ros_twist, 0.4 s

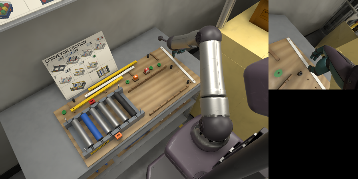R 601 -387 127, 1 -3 -100, 29 -96 3, 26, tips 15 27 124, 24 67 125, 6 67 125, -10 40 66, -22 39 60. Base. Camera 8 420 1130, 44 -33 -83, -61 -79 -1

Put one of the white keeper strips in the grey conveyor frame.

twist: {linear: {x: 0.009, y: -0.054, z: -0.112}, angular: {x: 0.01, y: 0.00, z: -0.64}}
gripper: {position: 0.022}
thumb: {thumb_x: 0.000, thumb_y: 0.009, thumb_z: 0.000}
index: {index_x: 0.000, index_y: -0.002, index_z: 0.000}
middle: {middle_x: 0.000, middle_y: -0.004, middle_z: 0.001}
ring: {ring_x: 0.000, ring_y: 0.000, ring_z: 0.000}
little: {little_x: 0.000, little_y: 0.000, little_z: 0.000}
cmd_vel: {linear: {x: 0.000, y: 0.000}, angular: {z: 0.000}}
